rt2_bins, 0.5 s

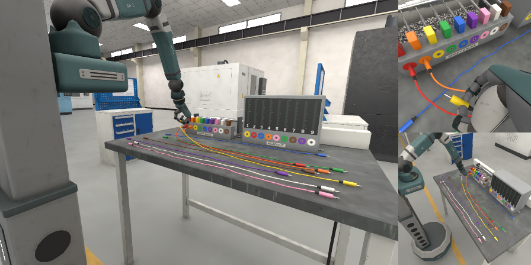R 628 143 97, 7 61 -79, 49 -71 -51, 1, tips 17 34 106, 19 56 108, 6 45 62. Base. Camera -201 -573 260, 81 56 -20, 57 -82 0

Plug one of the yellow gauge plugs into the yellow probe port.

0 135 125 120 139 157 63 255 128 128 128 128 128 128 128 128 128 128 128 128
